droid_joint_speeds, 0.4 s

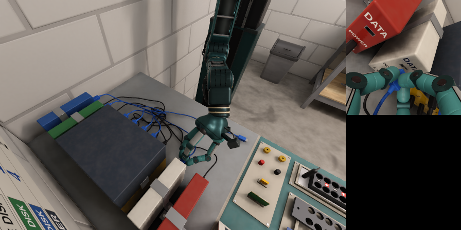R joints -26 3 106 10 -64 81, 541 156 99, 81 -19 -56, 8 -91 41, 5, tips 0 -15 153, 1 0 146, -14 8 153. Torso joints 711. Base. Camera 740 236 542, -53 -36 -77, -59 81 3

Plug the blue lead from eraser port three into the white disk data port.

[-0.05, -0.08, 0.09, -0.04, 0.00, 0.05, 1.00, 0.000, -0.002, 0.001, 0.005, 0.003, 0.003, -0.003, 0.002, 0.001, 0.000, 0.000, 0.000, 0.000]
